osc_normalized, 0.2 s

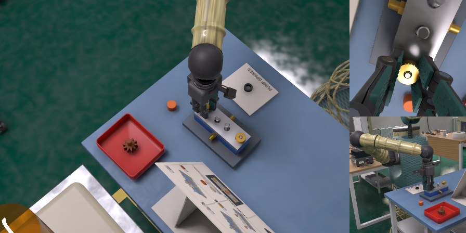R 719 -46 80, 0 0 -100, 90 44 0, 22. Camera 999 560 1360, -13 -43 -89, -93 38 -4

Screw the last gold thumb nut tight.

[0.000, 0.000, 0.000, 0.001, 0.000, -0.364, 0.79]
